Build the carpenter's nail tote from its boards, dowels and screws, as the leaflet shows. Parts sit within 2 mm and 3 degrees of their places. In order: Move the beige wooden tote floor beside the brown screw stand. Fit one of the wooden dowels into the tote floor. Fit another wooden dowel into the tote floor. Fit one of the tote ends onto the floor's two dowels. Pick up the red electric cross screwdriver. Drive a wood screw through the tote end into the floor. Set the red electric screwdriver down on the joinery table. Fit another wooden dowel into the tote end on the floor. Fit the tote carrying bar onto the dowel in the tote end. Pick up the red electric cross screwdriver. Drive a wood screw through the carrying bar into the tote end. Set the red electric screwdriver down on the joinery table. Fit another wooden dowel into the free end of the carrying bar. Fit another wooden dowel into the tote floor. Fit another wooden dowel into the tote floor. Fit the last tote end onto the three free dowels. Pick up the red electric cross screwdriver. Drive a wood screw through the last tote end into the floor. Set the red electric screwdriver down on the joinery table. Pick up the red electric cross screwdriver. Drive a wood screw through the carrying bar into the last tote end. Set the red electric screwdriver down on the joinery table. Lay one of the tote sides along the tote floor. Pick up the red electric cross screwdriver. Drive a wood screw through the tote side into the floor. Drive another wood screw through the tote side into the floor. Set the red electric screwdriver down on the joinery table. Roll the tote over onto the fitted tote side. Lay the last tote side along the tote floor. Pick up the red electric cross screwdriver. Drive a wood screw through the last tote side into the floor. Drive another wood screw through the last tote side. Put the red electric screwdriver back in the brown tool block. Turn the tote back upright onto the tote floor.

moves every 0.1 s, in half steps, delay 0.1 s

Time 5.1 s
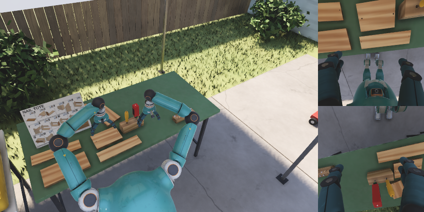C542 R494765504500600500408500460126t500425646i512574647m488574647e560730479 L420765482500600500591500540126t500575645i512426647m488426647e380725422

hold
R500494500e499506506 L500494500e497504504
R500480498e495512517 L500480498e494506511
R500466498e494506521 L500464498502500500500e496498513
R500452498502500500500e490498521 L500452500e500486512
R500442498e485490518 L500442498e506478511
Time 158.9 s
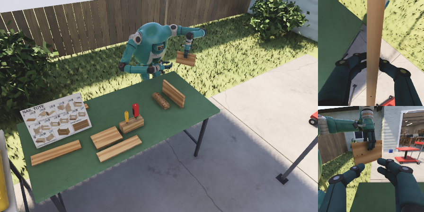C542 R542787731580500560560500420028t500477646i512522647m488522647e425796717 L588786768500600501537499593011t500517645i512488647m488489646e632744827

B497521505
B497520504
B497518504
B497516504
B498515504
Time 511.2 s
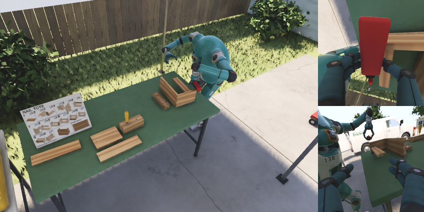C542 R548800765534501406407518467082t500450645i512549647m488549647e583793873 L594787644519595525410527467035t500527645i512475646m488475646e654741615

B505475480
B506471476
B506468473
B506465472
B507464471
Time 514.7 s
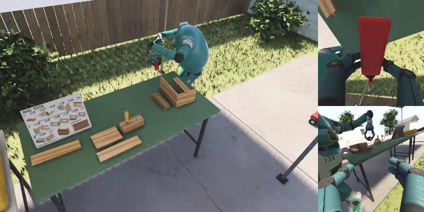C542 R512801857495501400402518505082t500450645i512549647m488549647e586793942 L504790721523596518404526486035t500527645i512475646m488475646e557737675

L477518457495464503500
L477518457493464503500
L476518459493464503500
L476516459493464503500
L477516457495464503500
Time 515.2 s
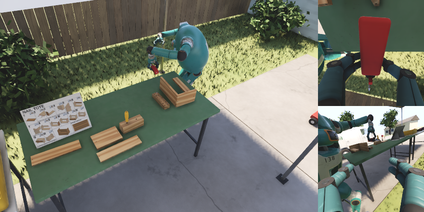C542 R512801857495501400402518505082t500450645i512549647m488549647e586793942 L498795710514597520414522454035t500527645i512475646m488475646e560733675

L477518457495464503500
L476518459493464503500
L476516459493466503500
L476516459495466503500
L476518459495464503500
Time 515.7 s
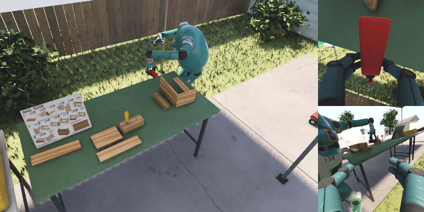C542 R512801857495501400402518505082t500450645i512549647m488549647e586793942 L491800699505598519434517427035t500527645i512475646m488475646e561733675

L476518459493464503500
L476518459493464503500
L476518459493464503500
L476518459495464503500
L475516459495464503500
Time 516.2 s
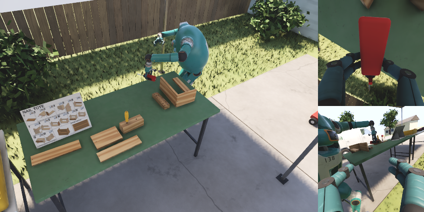C542 R512801857495501400402518505082t500450645i512549647m488549647e586793942 L484806687496599514462512408035t500527645i512475646m488475646e560737674

L475516459493466503500
L476516459493466503500t500461481m500534484
L476518459495464503500
L476518459495464503500
L476518461493464503500
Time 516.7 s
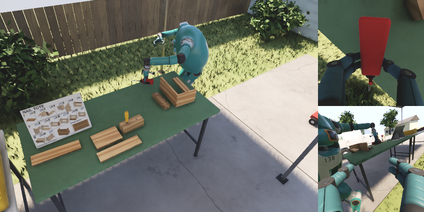C542 R512801857495501400402518505082t500450645i512549647m488549647e586793942 L478811676490599507494507400035t500527645i512475646m488475645e557743674

L476516461493464503500
L475516459495464503500
L475518459495464503500
L476518459493466503500
L476516461493466503500
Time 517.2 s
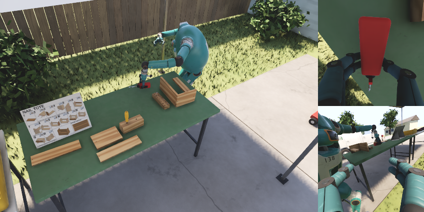C542 R512801857495501400402518505082t500450645i512549647m488549647e586793942 L471816664486599499527502404035t500527645i512475646m488475645e552751675

L476516461496464501500
L476518461496466501500
L481524470495474503500
L487530480495482503500e485516508
L494532489498490502500e487514506
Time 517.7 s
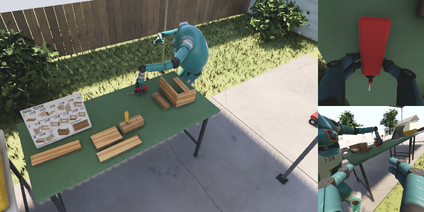C542 R512801857495501400402518505082t500450645i512549647m488549647e586793942 L465823655486598490553500415035t500527645i512475646m488475645e546757678

L496528497e491512505
L500522500
L502516502
hold
L504508499500500498500
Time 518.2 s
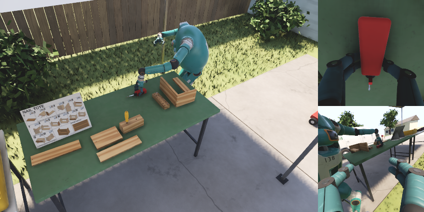C542 R512801857495501400402518505082t500450645i512549647m488549647e586793942 L464828654485598489556499417035t500527645i512475646m488475645e544759679

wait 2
L502510498t500469488i500526490m500527489
Lt500489497i500509497m500510497
Lt500501500i500499500m500499500
Lt500502500i500498500m500498500
Lt500503500i500498500m500498500
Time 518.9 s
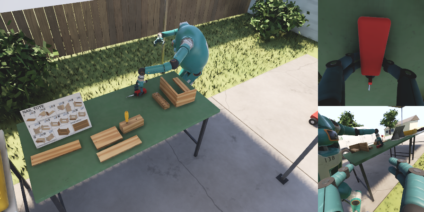C542 R512801857495501400402518505082t500450645i512549647m488549647e586793942 L464828654485598489556499417038t500528645i512473646m488473646e544760679

Lt500504500i500497500m500497500
Lt500513500i500488500m500488500
Li500484501m500487501
Li500484501m500491501
Lt500503500i500487500
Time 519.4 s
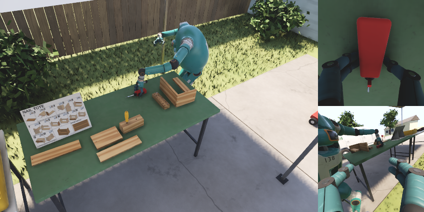C542 R512801857495501400402518505082t500450645i512549647m488549647e586793942 L465829654486598489556499417062t500540645i512462646m488461646e544760679

Li500491500m500499500
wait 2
Li500499501
Li500500501
L500500502i500501501
L500486500i500502500
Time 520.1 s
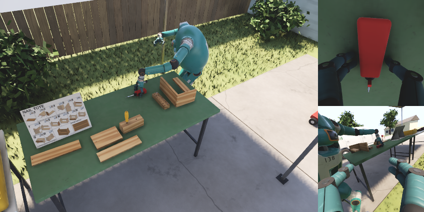C542 R512801857495501400402518505082t500450645i512549647m488549647e586793942 L465829654486598490556500417068t500542645i512454647m488459647e544760679

L500468500i500503500
L500448500i500504500
L500438500
L500432498
L500436500i500502500
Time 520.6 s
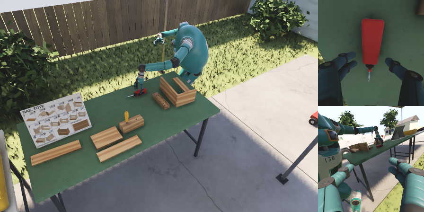C542 R512801857495501400402518505082t500450645i512549647m488549647e586793942 L465815654486598489556499417066t500542645i512458647m488459647e546754678

L500448500
L500460502
L500478500
hold
hold
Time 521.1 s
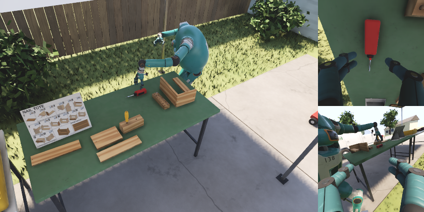C542 R512801857495501400402518505082t500450645i512549647m488549647e586793942 L465807654486598489556499417066t500542645i512459647m488459647e546750678

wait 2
B497502502
B490508509
B481516518
B471523527
L505500495 B464527532
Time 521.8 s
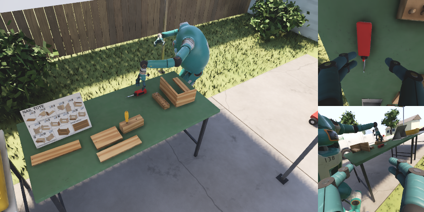C542 R516801850498501400402518502082t500450645i512549647m488549647e587793935 L476807645486598489559499419066t500542645i512459647m488459647e560750669

B462529535
B463529535
B466527532
B472521525
B482514517
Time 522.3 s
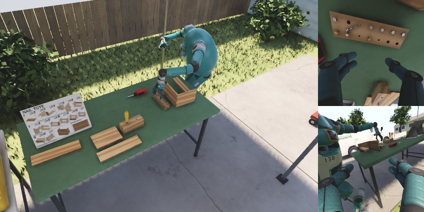C542 R532800824511501401402518490082t500450645i512549647m488549647e591793919 L518807616487598488568499427066t500542645i512459647m488459647e596750652

B492506508
B499503503
B500507505
B498514511
B495520516
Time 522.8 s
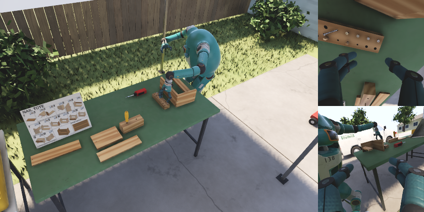C542 R535801818514501401403518486082t500450645i512549647m488549647e590793914 L527806610488598487571499429066t500542645i512459647m488459647e603750647

B493526520
B492530523
B492532526
B491534528
B491536529
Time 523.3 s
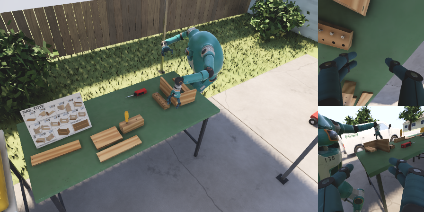C542 R540801796522501403404518478082t500450645i512549647m488549647e586793895 L550807588489598486576499436066t500542645i512459647m488459647e624750631

B491535528
B491534527
B492531525
B493528523
B494524519
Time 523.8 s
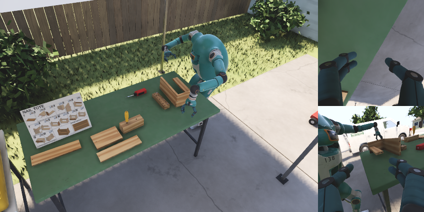C542 R548801771532501405407518469082t500450645i512549647m488549647e584793875 L579807564491598485583499444066t500542645i512459647m488459647e647750615

B495519515
B497513510
B499506506
B500503503
B503506504
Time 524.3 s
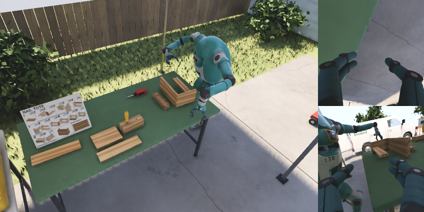C542 R552801760536501407408518465082t500450645i512549647m488549647e584793867 L592807555491598485585499447066t500542645i512459647m488459647e656750610

B506513509
B508520515
B510526519
B512531522
B513534524
